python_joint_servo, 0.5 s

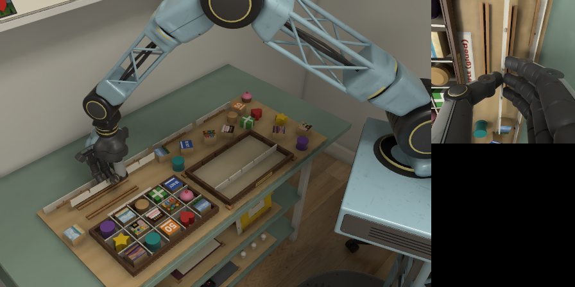R joints -19 53 -11 89 9 34 26, 816 149 80, 10 -3 -99, 93 -35 11, 0, tips 0 -12 175, 30 9 177, 0 9 177, -30 9 177. Torso joints 558. Base. Camera 170 917 987, 30 -72 -63, -92 -40 2
arm.servo_j([-0.338, 0.926, -0.185, 1.547, 0.162, 0.593, 0.459])
arm.gripper.move(0.000)
arm.move_thumb(0.000, -0.012, 0.175)
arm.move_index(0.030, 0.009, 0.177)
arm.move_middle(0.000, 0.009, 0.177)
arm.move_ring(-0.030, 0.009, 0.177)
torso.move(0.558)
base.move(0.000, 0.000, 0.000)

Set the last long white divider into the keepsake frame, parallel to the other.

arm.servo_j([-0.209, 0.763, -0.147, 1.890, 0.157, 0.406, 0.324])
arm.move_thumb(0.000, 0.007, 0.166)
arm.move_index(0.030, 0.000, 0.174)
arm.move_middle(0.000, -0.001, 0.174)
arm.move_ring(-0.030, 0.000, 0.174)
